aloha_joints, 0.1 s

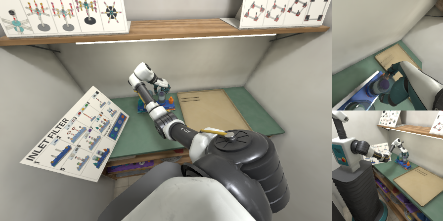R joints 44 6 65 -35 -111 87, 535 -388 155, 0 0 -100, -23 -97 0, 51, tips 15 13 125, 24 78 126, 6 79 125, -10 43 56, -22 42 51. Torso joints 392. Base. Head -38 50. Camera 59 -50 669, 49 -39 -77, -62 -79 1
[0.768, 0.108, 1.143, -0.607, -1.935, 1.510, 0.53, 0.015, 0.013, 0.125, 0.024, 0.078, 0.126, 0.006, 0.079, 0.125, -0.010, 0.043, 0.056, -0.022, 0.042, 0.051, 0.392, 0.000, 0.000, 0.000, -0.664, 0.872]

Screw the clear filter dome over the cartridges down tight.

[0.762, 0.111, 1.155, -0.601, -1.923, 1.475, 0.52, 0.014, 0.012, 0.124, 0.024, 0.079, 0.126, 0.006, 0.079, 0.125, -0.011, 0.042, 0.057, -0.022, 0.042, 0.051, 0.392, 0.000, 0.000, 0.000, -0.664, 0.872]
